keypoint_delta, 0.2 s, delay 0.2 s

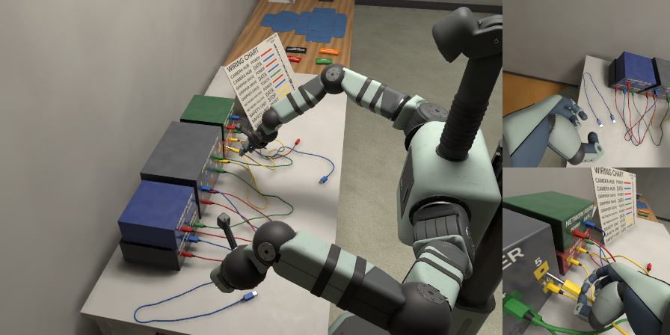R -50 970 1221, -60 80 -6, 22 24 94, 0, tips 13 30 91, 17 43 92, 6 37 53, -8 36 47. L -38 716 546, 30 53 80, 70 -69 19, 15, tips 14 -20 90, 14 -58 92, 5 -36 63, -8 -34 55. Base. Camera 1867, -1 65 76, 100 1 0

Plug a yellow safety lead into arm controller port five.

R487508509520514498522514498t502506497i500495497r500500501 L500500500496503499502497501t500500500i500500500m500500500r499500500 B500500500
